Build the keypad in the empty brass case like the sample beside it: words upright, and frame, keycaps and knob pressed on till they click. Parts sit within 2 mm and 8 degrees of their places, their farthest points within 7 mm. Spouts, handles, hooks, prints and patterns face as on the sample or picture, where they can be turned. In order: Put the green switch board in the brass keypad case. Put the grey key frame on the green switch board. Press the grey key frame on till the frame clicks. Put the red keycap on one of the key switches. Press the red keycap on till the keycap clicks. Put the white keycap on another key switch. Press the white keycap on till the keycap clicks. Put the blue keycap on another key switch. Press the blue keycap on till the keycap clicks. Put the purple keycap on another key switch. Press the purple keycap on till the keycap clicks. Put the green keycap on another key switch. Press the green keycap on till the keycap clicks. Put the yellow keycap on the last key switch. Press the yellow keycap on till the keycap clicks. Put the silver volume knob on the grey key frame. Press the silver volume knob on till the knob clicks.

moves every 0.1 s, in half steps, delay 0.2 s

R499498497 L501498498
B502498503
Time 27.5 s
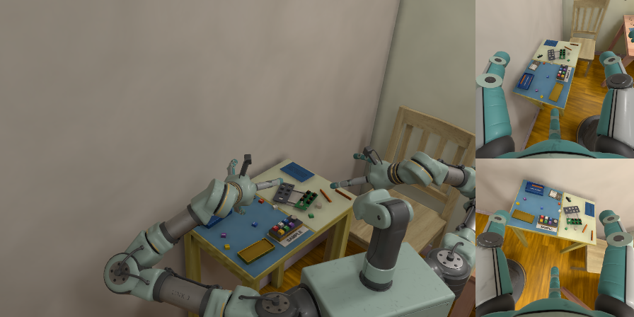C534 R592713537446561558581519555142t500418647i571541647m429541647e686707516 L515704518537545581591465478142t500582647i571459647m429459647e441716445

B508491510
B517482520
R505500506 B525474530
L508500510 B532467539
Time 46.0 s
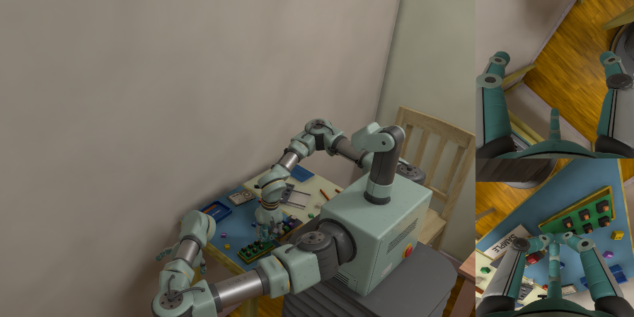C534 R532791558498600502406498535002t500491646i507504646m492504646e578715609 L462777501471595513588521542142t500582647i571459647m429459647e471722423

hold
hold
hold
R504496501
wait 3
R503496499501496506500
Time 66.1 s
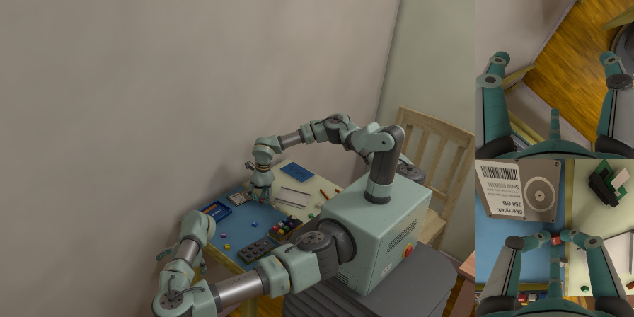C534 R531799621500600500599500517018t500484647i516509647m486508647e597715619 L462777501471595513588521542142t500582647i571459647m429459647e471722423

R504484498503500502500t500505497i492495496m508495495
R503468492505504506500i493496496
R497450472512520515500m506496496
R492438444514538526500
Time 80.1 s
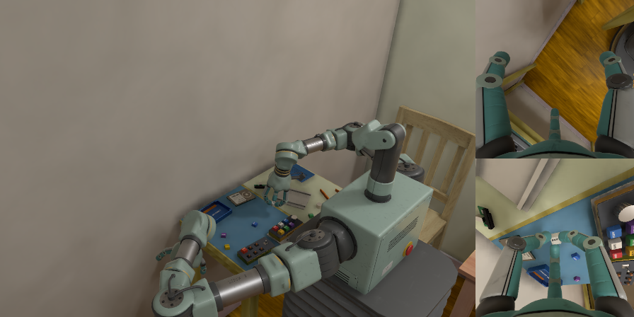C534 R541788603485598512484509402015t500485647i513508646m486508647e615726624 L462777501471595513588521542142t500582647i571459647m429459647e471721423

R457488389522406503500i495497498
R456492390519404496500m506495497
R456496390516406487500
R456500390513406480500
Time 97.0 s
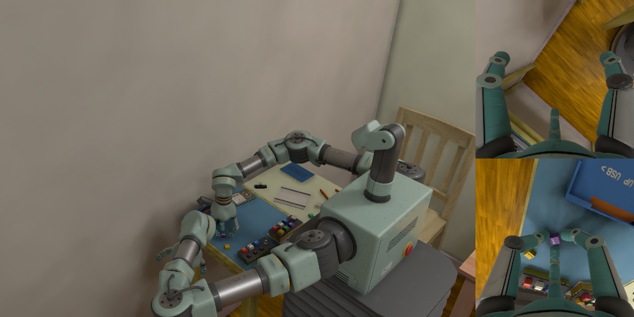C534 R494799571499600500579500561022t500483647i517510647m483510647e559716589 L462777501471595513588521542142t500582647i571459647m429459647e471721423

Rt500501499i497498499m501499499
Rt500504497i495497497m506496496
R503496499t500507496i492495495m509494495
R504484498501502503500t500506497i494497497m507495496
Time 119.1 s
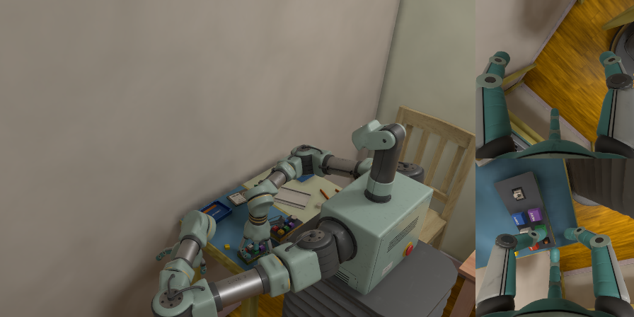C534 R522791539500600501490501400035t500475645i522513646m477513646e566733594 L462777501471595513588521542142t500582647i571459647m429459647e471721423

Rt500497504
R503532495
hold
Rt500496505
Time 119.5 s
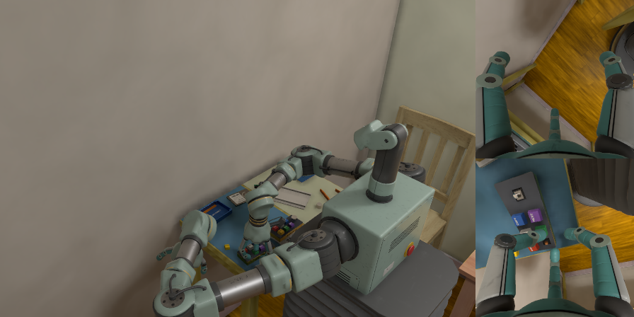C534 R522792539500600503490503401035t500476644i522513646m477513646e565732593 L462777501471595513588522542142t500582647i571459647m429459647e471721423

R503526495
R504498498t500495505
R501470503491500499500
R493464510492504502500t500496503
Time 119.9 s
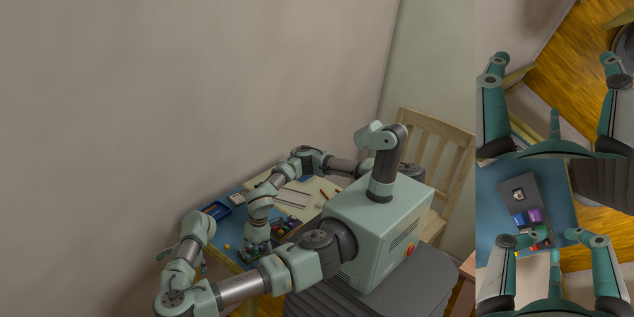C534 R522792539500600504490504401035t500476645i522513646m477513646e564732593 L462777501471595513588521542142t500582647i571459647m429459647e471721423

R482468519494512505500t500499500
R463480533497524515500t500502498
R437486549498538521500t500503497
R416494564499548519500
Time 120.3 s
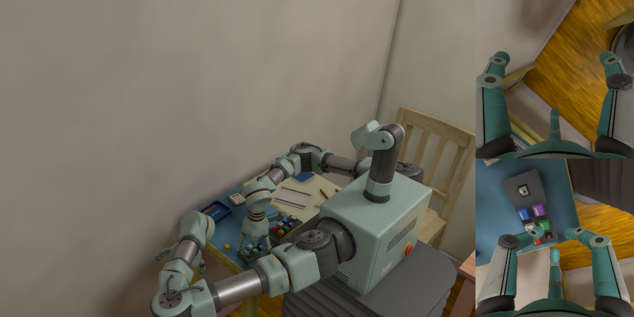C534 R520787540499600501488500401038t500471649i522513646m477513646e565730595 L461777501471595513588521542142t500582647i571459647m429459647e471721423

R405508568499552509500
R417528558497544493500
R440544542497532483500
R471544521497516483500
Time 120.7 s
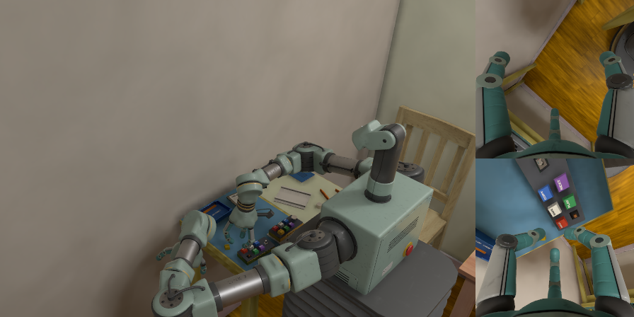C534 R506787551490599501461497408036t500474646i522513646m477513646e566731595 L462777501471595513588521542142t500582647i571459647m429459647e471721423

R490534508
R502518501499502497500
hold
hold
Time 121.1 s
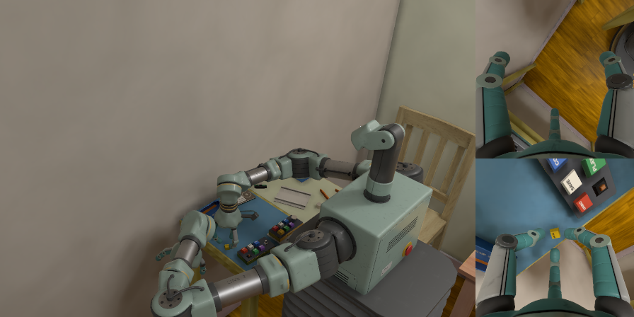C534 R498794556499600500449500414036t500474646i522513646m477513646e562733589 L461777501471595513588521542142t500582647i571459647m429459647e471721423

hold
hold
R503506499t500505500i496498500m504498500
R503514499500498500500
R503516499t500505500i496498500m504498500
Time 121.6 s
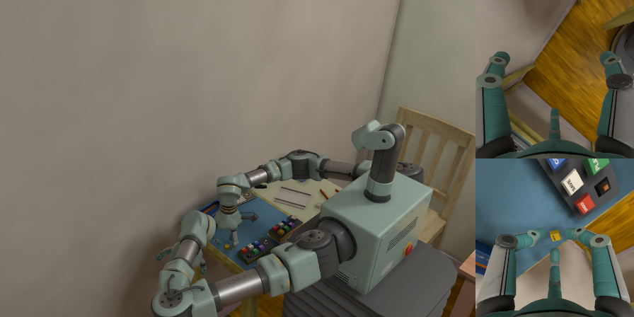C534 R499796556500600500448500415036t500474646i522513646m477513646e562734589 L462777501471595513588521542142t500582647i571459647m429459647e471721423

R502510501t500505500i496498500m504497500
Rt500505500i496498500m504497500
R503500499t500505500i496497500m504497500
Rt500505500i496497500m504498500
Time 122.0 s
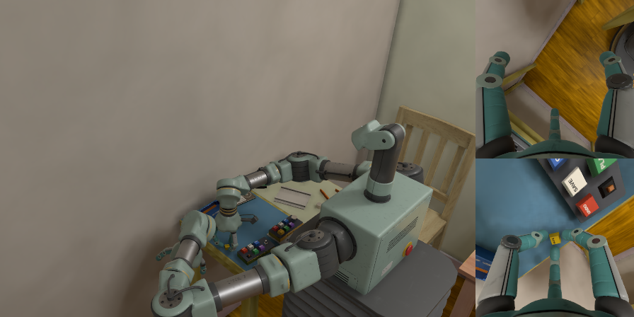C534 R499798556500600500449500414027t500479646i519511646m481511646e562736588 L462777501471595513588521542142t500582647i571459647m429459647e471721423

Rt500505500i496497500m504498500
Rt500499500i498499500m501500500
R503494499t500503498i496498497m505497497
R503484499t500506497i493496496m508495496
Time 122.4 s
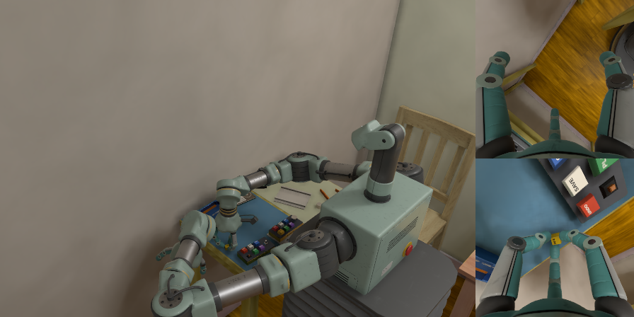C534 R498799556500600500449500414016t500485647i514508647m485509647e562736588 L462777501471595513588521542142t500582647i571459647m429459647e471721423

R506466499501500506500m507496496
R517442490502492511500m506496497
R535426478503482517500
R563434458505462513500
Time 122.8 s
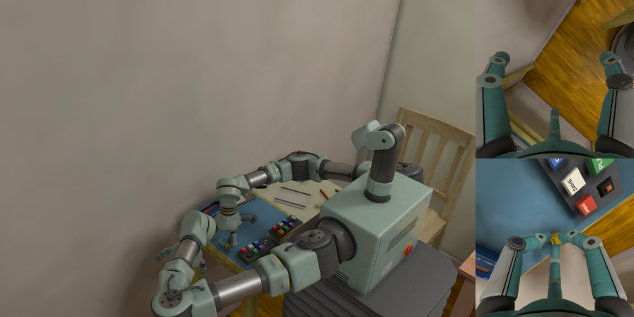C534 R498797556500600500449500414015t500485646i513508646m486508646e562735589 L462777501471595513588521542142t500582647i571459647m429459647e471721423

R585458439507448504500
R587490436506444492500
R573512446502452482500
R548524465502470482500
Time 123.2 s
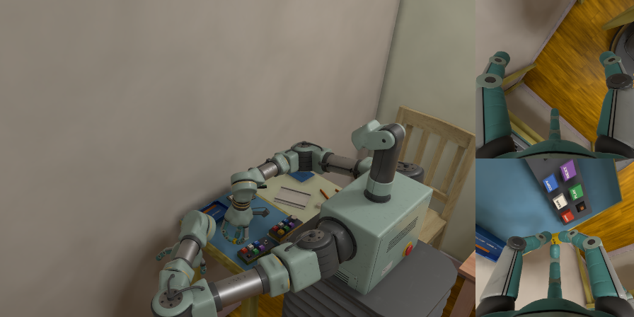C534 R505786551491600502462498407014t500486646i513508646m486508646e565729595 L462777501471595513588521542142t500582647i571459647m429459647e471721423

R525526481501484488500
R512518493
hold
Rm505495497
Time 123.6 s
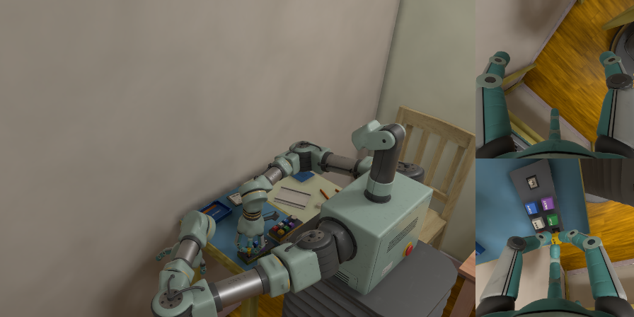C534 R517789542499600503489503401014t500486646i513508646m486508646e564729593 L462777500471595513588521542142t500582647i571459647m429459647e471721423

hold
hold
R500500500503498499500
R498504499503496499500
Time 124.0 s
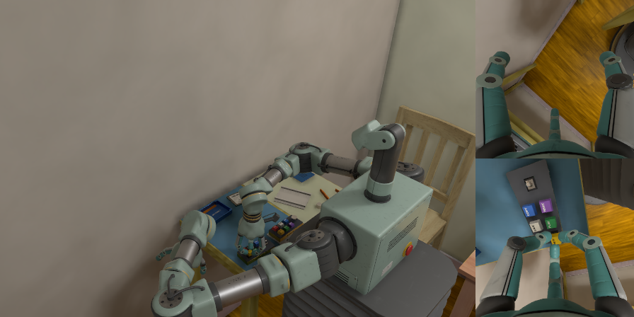C534 R518790542500600503490503401014t500486647i513508646m486508646e564729593 L462777501471595513588521542142t500582647i571459647m429459647e471721423

R500506500503496499500
R502508501
R502508501
R503506499i496496498
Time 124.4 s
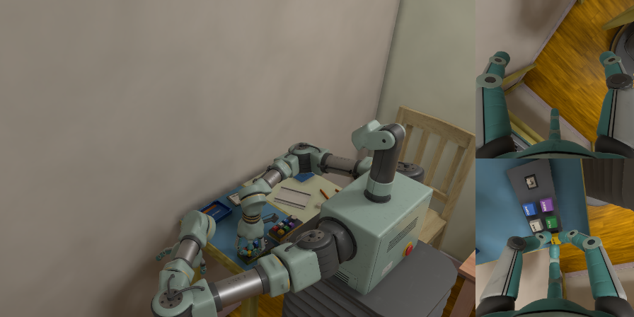C534 R517791542500600504491504400014t500485647i513508646m486507646e563729592 L462777501471595513588521542142t500582647i571459647m429459647e471721423

R503504499
R503500499
hold
hold
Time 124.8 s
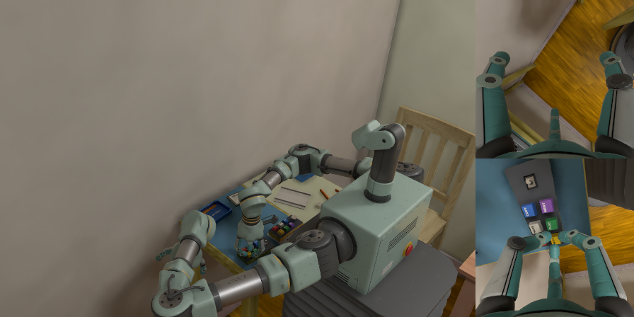C534 R517793542500600504492504400014t500485647i513507646m486507646e563730592 L462777501471595513588521542142t500582647i571459647m429459647e471721423

Rt500503499i497498499m503498499
R503496499t500499500i499500500m500500501
R502492497t500498500i501501500m499501500
R502488497t500497500i503501500m498501500
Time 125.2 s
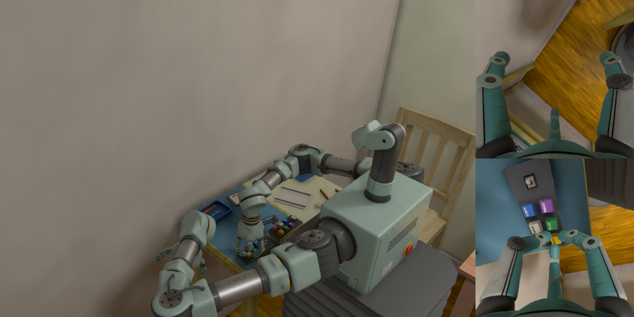C534 R517793542500600504492504400015t500485647i514508646m486508646e563730592 L462777501471595513588521542142t500582647i571459647m429459647e471721423

R502480494t500497500i504502500m497502499
R501476491t500492500i507504500m493504500
R501480491t500492500i506504500
R503490495m495503500
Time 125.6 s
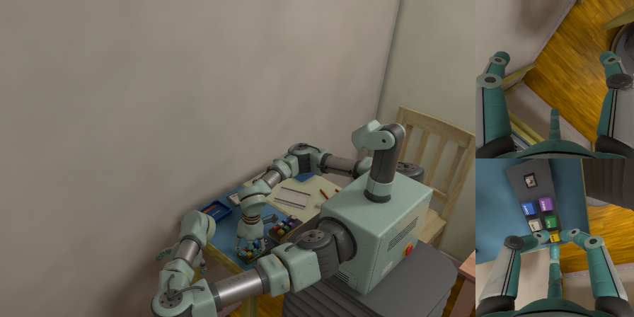C534 R517791541500600504492504400020t500482647i516509646m484509647e563729592 L462777501471595513588521542142t500582647i571459647m429459647e471721423

hold
Ri501501500
hold
R502498497
R502498487497500501500
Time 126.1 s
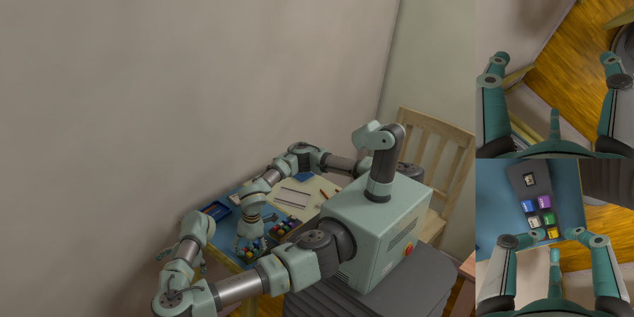C534 R517789540500600504492504400035t500474647i522513647m478512646e562728592 L462777501471595513588521542142t500582647i571459647m429459647e471721423

R501498474496500499500e493516486
R501500470493500500500
R502502475
R503508485
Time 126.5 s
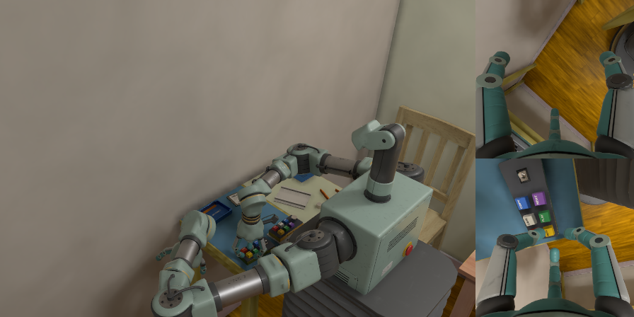C534 R517789537501600502492502400036t500474647i522513647m477513646e562729591 L462777501471595513588521542142t500582647i571459647m429459647e471721423

R503514492
R502520497
R502522497
R502530497
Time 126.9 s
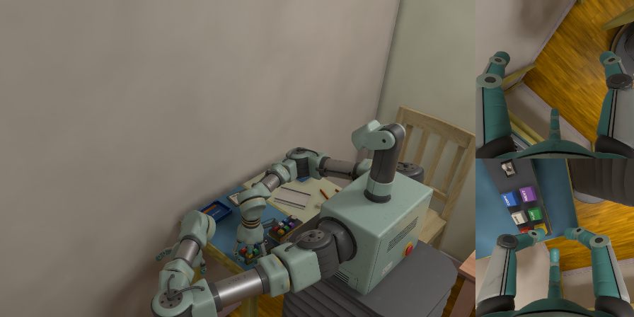C534 R517791535501600501492501400035t500474647i522513647m477513646e561732589 L462777501471595513588521542142t500582647i571459647m429459647e471721423

R502536494
R503536495
R503534495494498498500
Rt500499503
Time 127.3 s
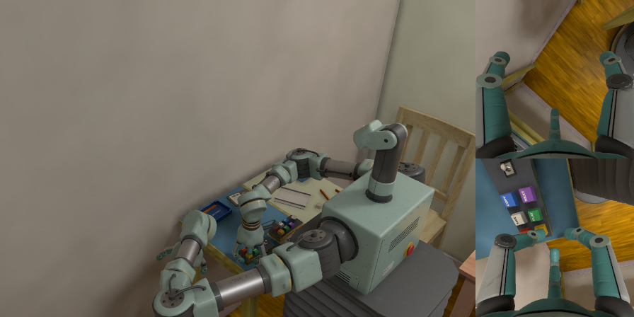C534 R517792535500600503491503400035t500475645i522513647m477513646e561732588 L462777501471595513588522542142t500582647i571459647m429459647e471721423

hold
Rt500498504
R502526497
R503498499
R503468502t500498504
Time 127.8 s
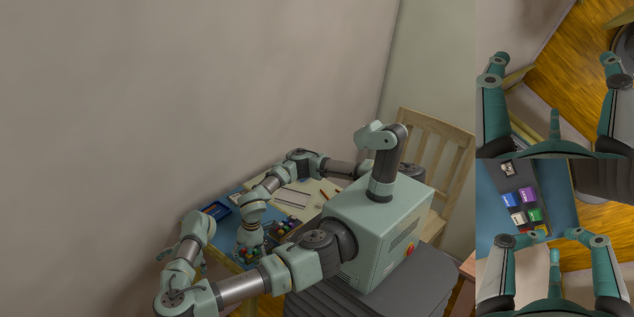C534 R517792535500600504491504400035t500475645i522513647m477513646e560732587 L462777501471595513588521542142t500582647i571459647m429459647e471721423

R511460512492498502500t500498503
R525462524496496507500t500500501
R551474549499492519500t500501498
R571482573503490528500
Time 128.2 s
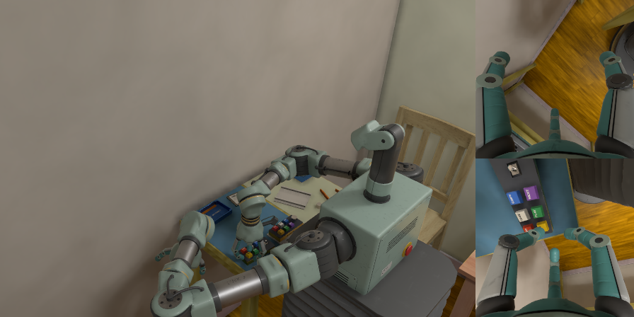C534 R517788535500600501492501400037t500472649i522513647m477513646e561730589 L461777500471595513588521542142t500582647i571459647m429459647e471721423

R591488598508486534500t500501498
R602492610512484535500
R608492615517484528500
R608492615518484517500
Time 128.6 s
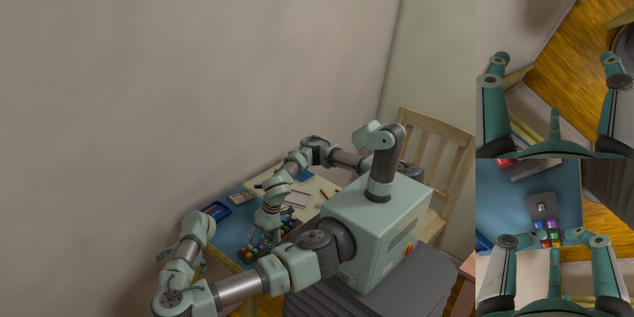C534 R530785549483598503499503400036t500474647i522513647m477513646e575729604 L462777501471595513588521542142t500582647i571459647m429459647e471721423

R605494615517484500500
R603496616515486488500
R603498616512486482500
R604502617511486481500
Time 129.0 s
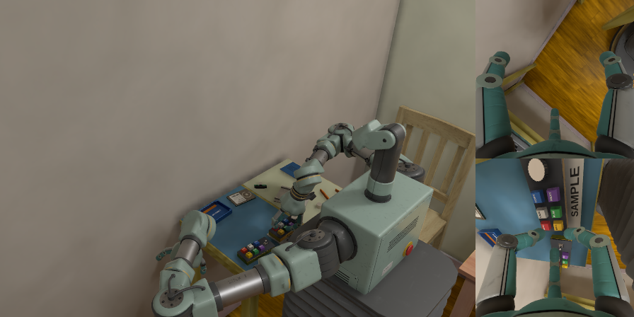C534 R549784571473596511509514401035t500474647i522513647m477513646e601725620 L462777501471595513588521542142t500582647i571459647m429459647e471721423

R604504617508484481500
R604506617505484482500
R602510617499484480500e642470495
R598516612491484477500
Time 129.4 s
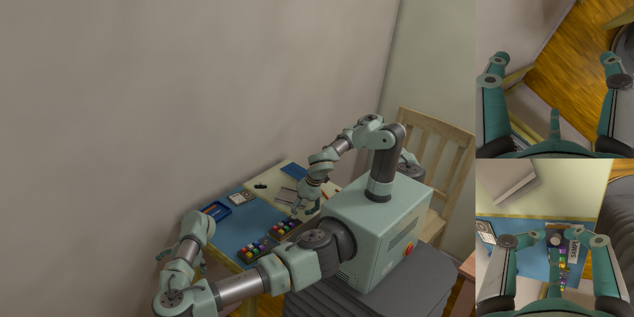C534 R565785589482597515518518403035t500474647i522513647m477513646e629719626 L462777501471595513588521542142t500582647i571459647m429459647e471721423

R582526597484486477500
R563536574479490481500
R537538545483494486500
R519532522488496492500
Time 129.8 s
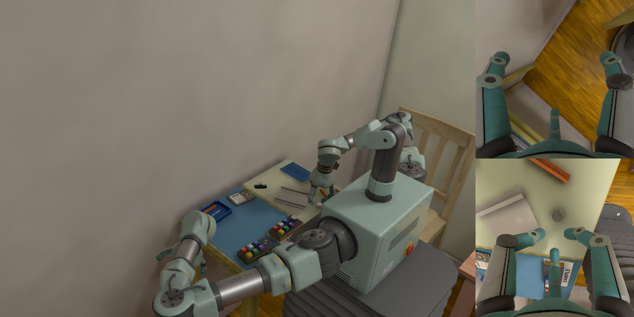C534 R585789611495600507531508405035t500474647i522513647m477513646e653715624 L462777501471595513588521542142t500582647i571459647m429459647e471721423

R507518504
hold
hold
R501498498
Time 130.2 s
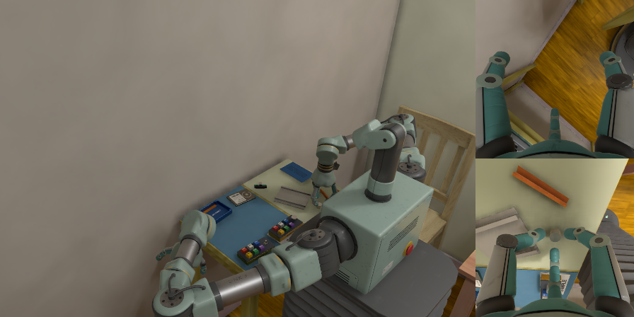C534 R588794615500600500533500406035t500474647i522513647m477513646e656716623 L462777501471595513588521542142t500582647i571459647m429459647e471721423

hold
R500500500t500504500i497498500m503499500
R498510499t500505500i496498500m504498500
R498520499t500505500i496498500m504498500
R501522498t500505500i496497500m504498500
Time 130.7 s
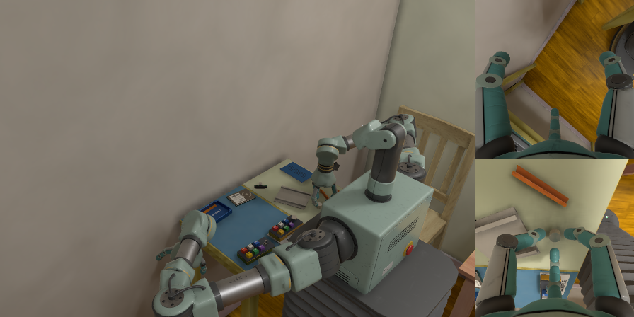C534 R588794615500600500533500406034t500475647i522513647m478512646e656717623 L462777501471595513588521542142t500582647i571459647m429459647e471721423

R501516498t500505500i496497500m504498500
Rt500505500i496497500m504498500
Rt500505500i495498500m504498500
Rt500501500i499500500m501500500
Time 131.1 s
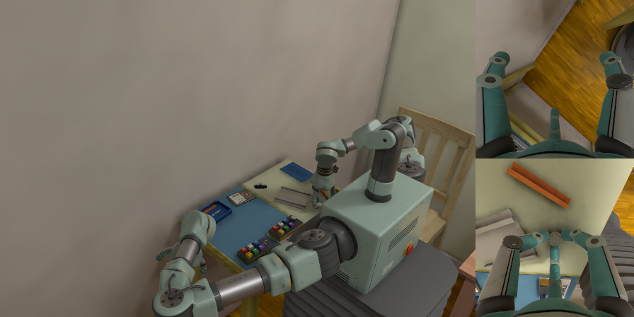C534 R588798615500600500533500406022t500482647i517509647m483510646e655718623 L462777501471595513588521542142t500582647i571459647m429459647e471721423

Rt500503498i495497497m505497497
R503498499t500505497i492496496m507496496
R503496499i493496496
R501484498502500501500
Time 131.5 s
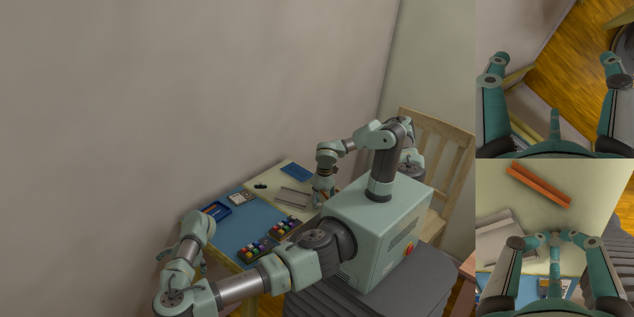C534 R588798615500600500533500406019t500484647i516509647m484510647e655719623 L462777501471595513588521542142t500582647i571459647m429459647e471721423

R497468493505500503500
R483448479514492507500
R466436458521484512500
R439438430525472517500e438474513
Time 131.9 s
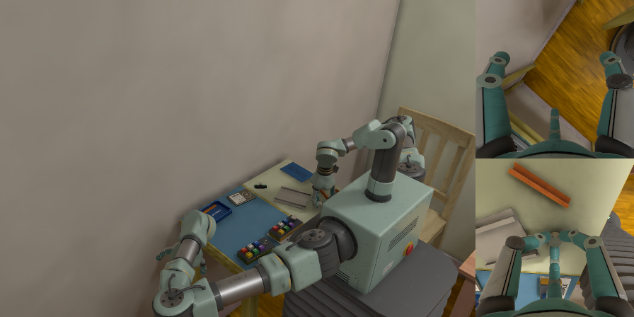C534 R588796615499600501533501406017t500484646i515508646m484509646e655718623 L462777501471595513588521542142t500582647i571459647m429459647e471721423

R419450409522462517500
R406464397517456514500
R402474395511454512500
R401480394508456510500
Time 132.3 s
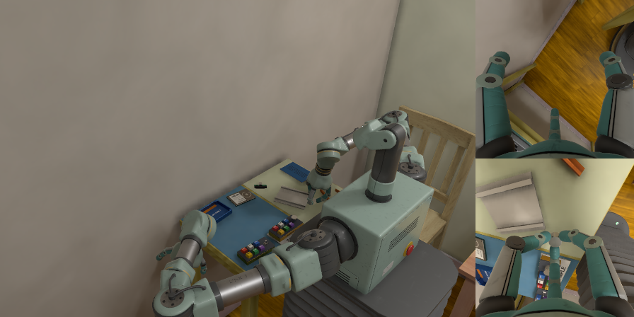C534 R578786605489598514546518413017t500484646i515508646m484509646e647713625 L462777501471595513588522542142t500582647i571459647m429459647e471721423

R403486393504454508500
R402490392502454504500e350494475
R402496395498454499500
R401500396493456486500
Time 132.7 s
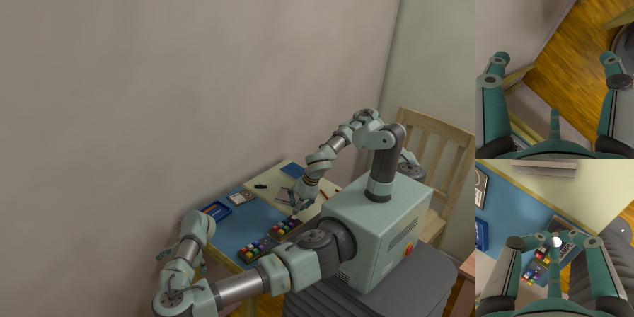C534 R561782589480597516565526428017t500484646i515508646m484509646e620713626 L462777501471595513588521542142t500582647i571459647m429459647e471721423

R407508403489458473500
R419516416488464468500
R436522435490472469500
R462526460494482477500
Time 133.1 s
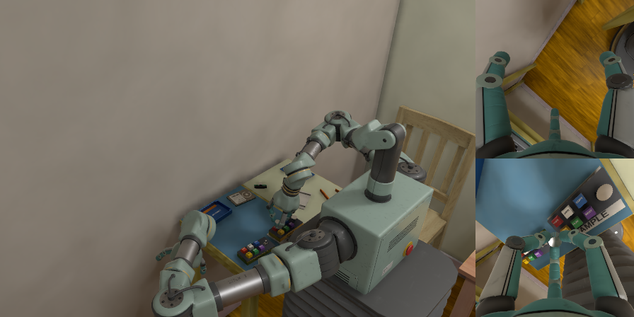C534 R541783567483598507586518452017t500484646i515508646m484509646e593712618 L462777501471595513588521542142t500582647i571459647m429459647e471721423

R484524482
R501516496
R504506501500500500500
hold
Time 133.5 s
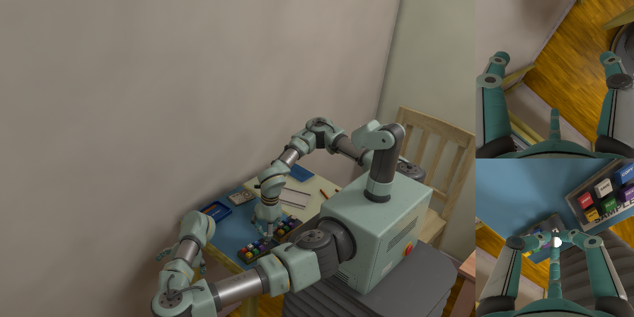C534 R532787558498600502593502463017t500484646i515508646m484509646e578714609 L461777500471595513588521542142t500582647i571459647m429459647e471721423

hold
Rm507498497
Le498510506
R503502499499500502500
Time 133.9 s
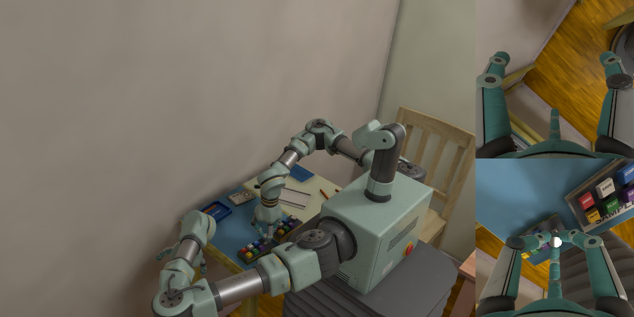C534 R532788558499600501593502463017t500484646i515508646m484509646e578715609 L462777501471595513588521542142t500582647i571459647m429459647e471721423

R503508499
R502510501
R503514499
R503514499
